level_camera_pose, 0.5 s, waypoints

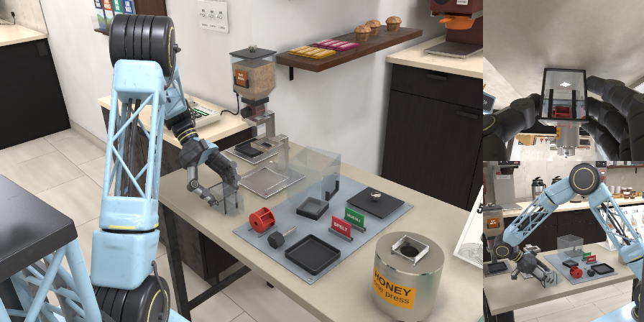R -106 654 1052, 46 71 -53, 75 0 66, 50, tips 0 -38 175, 30 36 178, 0 36 178, -30 36 178. Base. Camera 697, -3 47 88, 100 6 0
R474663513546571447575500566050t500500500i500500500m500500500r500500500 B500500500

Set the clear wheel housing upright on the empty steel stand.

R477646515533587463575499566036t500519495i500489498m500490498r500489498
